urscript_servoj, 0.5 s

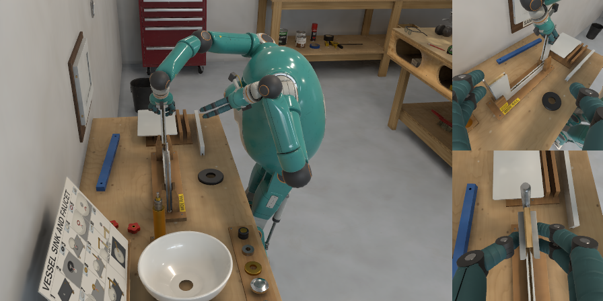R joints 122 1 -107 50 -67 104 58, 456 41 256, 3 -58 -82, -100 -10 3, 13, tips 0 -14 144, 12 16 146, -12 16 146. L joints -1 60 75 134 -59 98 -91, 242 360 433, 64 -55 -54, -66 -75 0, 109, tips 0 64 145, 12 -63 147, -12 -63 147. Torso joints 483. Base. Camera 299 1714 1069, -6 -86 -51, -100 5 3
servoj([2.1283, 0.0089, -1.8615, 0.8725, -1.1651, 1.8082, 1.0182]) # right
rq_move(229) # right
set_thumb([0.000, -0.014, 0.144]) # right
set_index([0.012, 0.016, 0.146]) # right
set_middle([-0.012, 0.016, 0.146]) # right
servoj([-0.0125, 1.0447, 1.3143, 2.3397, -1.0350, 1.7146, -1.5959]) # left
rq_move(34) # left
set_thumb([0.000, 0.064, 0.145]) # left
set_index([0.012, -0.063, 0.147]) # left
set_middle([-0.012, -0.063, 0.147]) # left
set_torso([0.483])
set_base([0.000, 0.000, 0.0000])

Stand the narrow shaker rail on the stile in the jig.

servoj([2.0536, -0.0239, -1.8951, 0.8700, -1.1969, 1.7482, 1.0496]) # right
rq_move(255) # right
set_thumb([0.000, 0.010, 0.131]) # right
set_index([0.012, -0.005, 0.137]) # right
set_middle([-0.012, -0.004, 0.137]) # right
rq_move(33) # left
set_thumb([0.000, 0.064, 0.146]) # left
set_base([0.000, 0.000, 0.0001])
